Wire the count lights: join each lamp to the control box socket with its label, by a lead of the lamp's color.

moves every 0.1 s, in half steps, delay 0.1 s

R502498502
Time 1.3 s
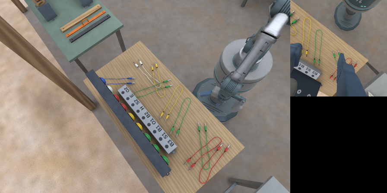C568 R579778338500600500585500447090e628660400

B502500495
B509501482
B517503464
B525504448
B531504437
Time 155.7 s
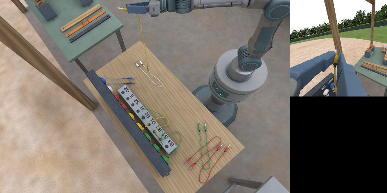C568 R459666420401510508512546588011e618657404

hold
hold
hold
hold
hold
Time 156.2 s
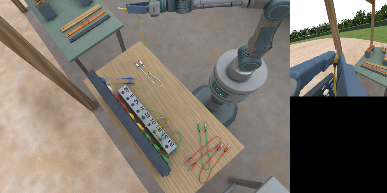C568 R459666420401510508512546588011e618657404

hold
hold
hold
hold
R512520512501502496500
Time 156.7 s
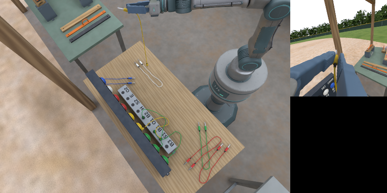C568 R459666420401510508512546588011e618657404

R518544525501502492500
R520556533503502491500
R520556533503502491500
R519556529503502491500
R523556527503502493500
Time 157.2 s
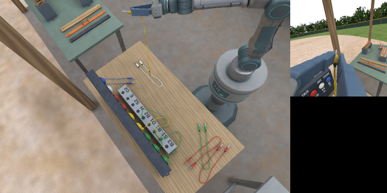C568 R463679428402517509516544588011e619657405

R528558520503500493500
R533556513503500491500
R535556506503498491500
R536556498503496491500
R536560496503496493500
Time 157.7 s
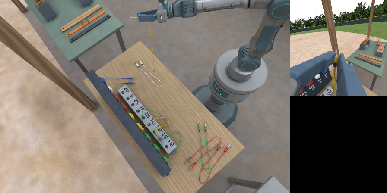C568 R470694431403523509517540590011e623656405

R536562496503494493500
R541564493505494493500
R546566484505492491500
R548570462503488491500
R545574442503484491500
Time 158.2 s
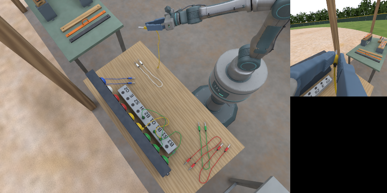C568 R481711427404529503514536592011e627656404

R539574429503482491500
R534574423503480491500
R530574424503480491500
R526576425503480491500
R522574425503478491500
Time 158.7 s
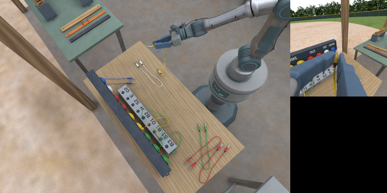C568 R489731409407535489501533594011e627656403

R518574426501478494500
R514574427501478494500
R510574427501480494500
R506572428503480493500
R501572431503480493500
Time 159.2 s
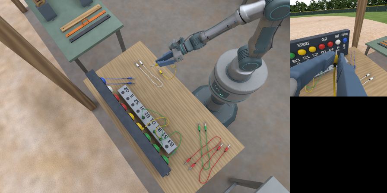C568 R491751390413541473486532594011e615657404

R495574432503480493500
R491574435501480496500
R485572436502482498500
R481572436504482497500
R475570435504484499500
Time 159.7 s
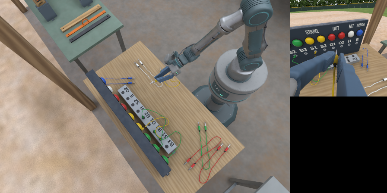C568 R487770373420545460472530591011e593663401

R471570436502484502500
R468570438503484504500
R466572441503484504500
R461570437503486506500
R455570434502486510500
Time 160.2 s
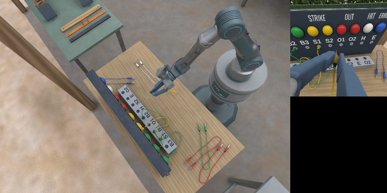C568 R478789357425545451459527587011e570676395

R452566433502488510500
R451564437502490510500
R463554449501492508500
R476546463501494506500
R483534472500496502500
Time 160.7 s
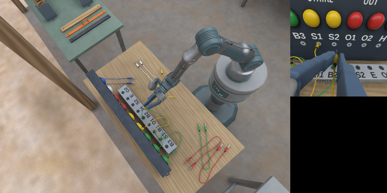C568 R467806342427540445449522583011e553693387

R481526471500496502500
R467520461499494506500
R455514451497494509500
R463508461
R481500481
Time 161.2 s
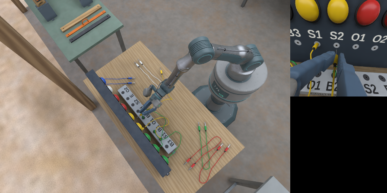C568 R458812332428537441445521581011e547703382

R495494495500500502500
R499494496
hold
hold
hold
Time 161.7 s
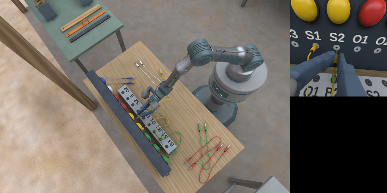C568 R457811331428536441445521581011e547704381

hold
hold
R502496500
R500496502
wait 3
R499496492500500498500
R494496487502502498500
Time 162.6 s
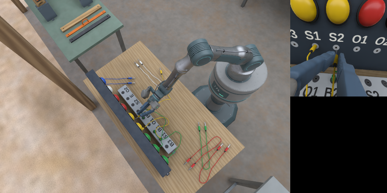C568 R456811331428536441445521581011e547704381

R492498487
R492498491
R493498493
R493496493
R492496491
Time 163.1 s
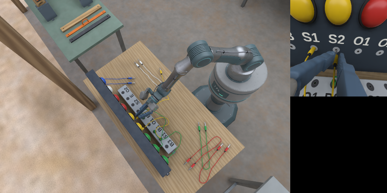C568 R453811329427537442446521581011e547705379

R492496491
R495496495500500500500
hold
hold
R497498496
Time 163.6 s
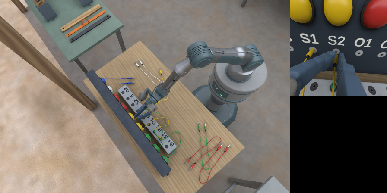C568 R452811327428538442446521581011e546706379

R492498489
R488498486
R486496486500502502500
R483494485498502502500
R483494485
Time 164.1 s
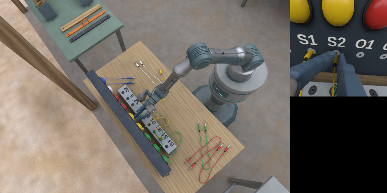C568 R450812326427538443446521582011e546707378

R481496483
R481496485
R486496488
R486496488
R486496486
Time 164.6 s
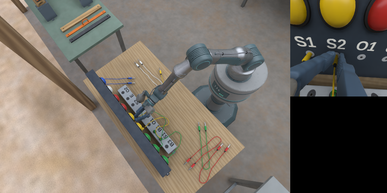C568 R447812324428538442446521581011e545709377

R486496488
hold
hold
hold
hold
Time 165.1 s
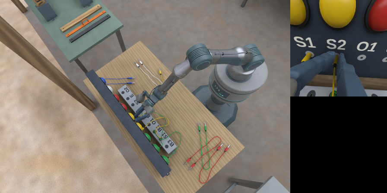C568 R447812324428538442446521581011e545709377

hold
R493496493
R497496496500500502500
R502496500
R504496501
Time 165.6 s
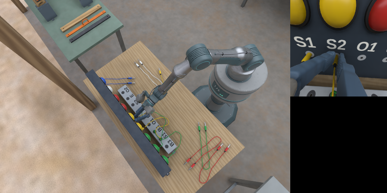C568 R447812324428538442446521581011e545708377

hold
R504496501
hold
hold
hold
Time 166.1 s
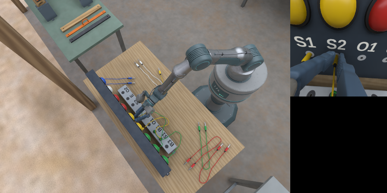C568 R447812324428538442446521581011e545708377

R504496501500500500512
hold
hold
hold
R504496501
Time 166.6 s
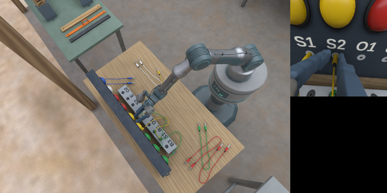C568 R448811324428538442446521581023e546708377

R510494509
R519488517
R535474529501502496500
R549462539500504490500
R557458549501510482500
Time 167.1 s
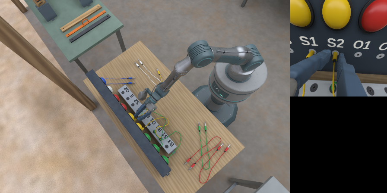C568 R454807330428540443447522582023e549701380

R558464555499514472500
R552472554499518468500
R543482552500520465500
R537492553502522465500
R531496556503524467500
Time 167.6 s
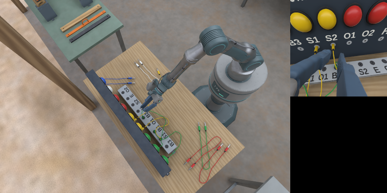C568 R466802343433559454469534589023e561685386

R530500558503526471500
R528504558504528473500
R530506558506528473500
R528506558506530475500
R526508559508532476500
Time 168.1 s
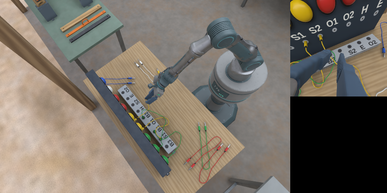C568 R473803359441576472500535594023e568679389

R524510559509532480500
R524510559511532482500
R524510559511534482500
R524510557512534486500
R522510557514534488500
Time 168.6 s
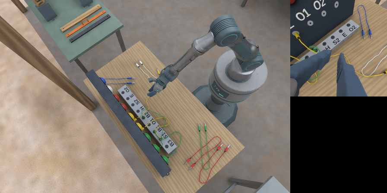C568 R478806374450586495533524591023e570677390

R522510559514534490500
R522510559515536491500
R522510559517536493500
R522510557517536495500
R522512557520534497500
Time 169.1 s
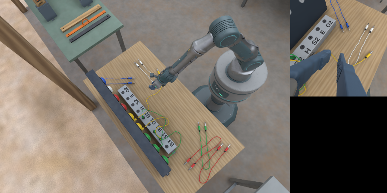C568 R483809390459588522561509579023e568678389

R522512557520534499500
R521510555520534501500
R521510555523534502500
R522510557523532504500
R520510558525530506500
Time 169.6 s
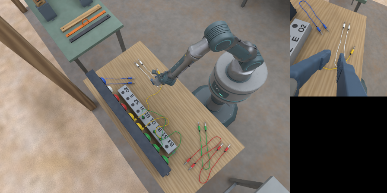C568 R488813404469582549582497558023e563684386

R522510557526528508500
R521512553526528510500
R521512553526526512500
R519512554529526514500
R519514554531524513500
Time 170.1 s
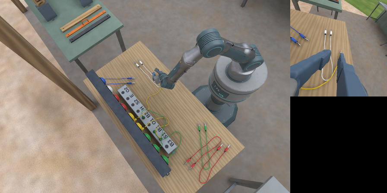C568 R492816419477565572594494535023e555693384

R521516551531522515500
R521522551531520517500
R520528549529518517500
R517546540526512512500
R513558528521508507500
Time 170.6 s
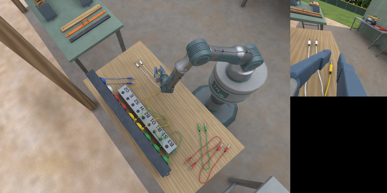C568 R496824431483542589598501518023e543710382

R509558515514504502500
R505546505
R504530499
R502518498
R502508500
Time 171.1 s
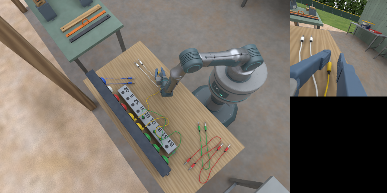C568 R497835433485535592599500516023e538723381

R502502500
R502500500500500500500
hold
hold
hold
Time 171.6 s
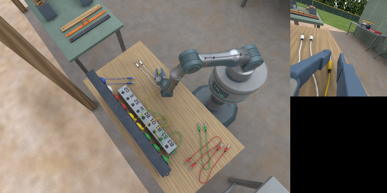C568 R497836433485536592599500516023e537724381

R498500498500490500500
R493504497500480500500
R491506497500476500500
R491506497498476500500
R494516499498484500500
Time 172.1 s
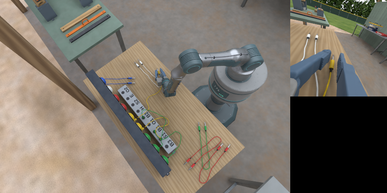C568 R495838433471536589595500531023e537723381

R500524500
R502526500
R502518500
R502512500
R502506500
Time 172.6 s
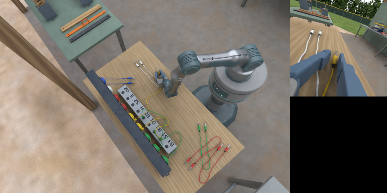C568 R494844433469536588594500534023e536728381

R504502499
hold
hold
R504500499500500500477
hold
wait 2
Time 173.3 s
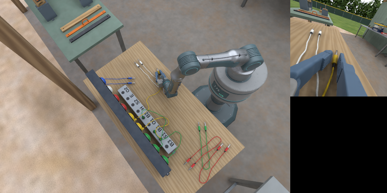C568 R494844433468536588594500534012e536729381

hold
hold
hold
hold
R504474499
R502448498496502501500
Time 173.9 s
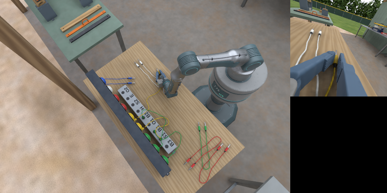C568 R494843433468536588594500534011e536727381

R496422490487508504500
R493416483477516506500
R485426470471520507500
R477446461469522507500
R472462454467522507500
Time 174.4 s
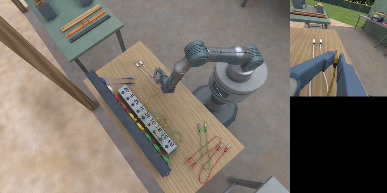C568 R491825427478552583597510520011e545706383

R470468452467520509500
R470472450467520509500
R467474449465520508500
R467478447465520508500
R467478447465520510500
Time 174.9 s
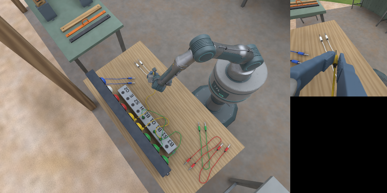C568 R482819414487573567598520497011e550699384

R467480445467522509500
R466480443467522507500
R466482443467520507500
R465482445465520510500
R465482445465520510500
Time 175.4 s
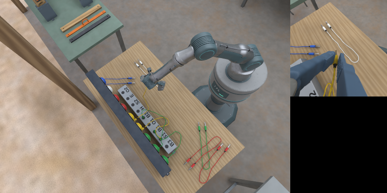C568 R474815401492588548594522475011e550698385

R467482445465520510500
R466484443467520507500
R464484443467522507500
R464484441467522509500
R464484443465520510500
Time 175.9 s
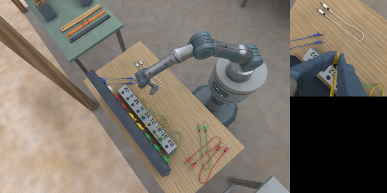C568 R463811385492598519584517449011e549699388

R464484443465520510500
R462486443465520510500
R462488441465522510500
R462490441465522510500
R462496441467520507500
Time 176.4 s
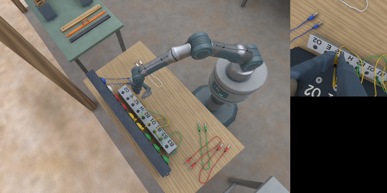C568 R452808369485598491572505430011e546702389

R464506443467520507500
R470528450471518509500
R478548465477514508500
R491556481487508504500
R499550494
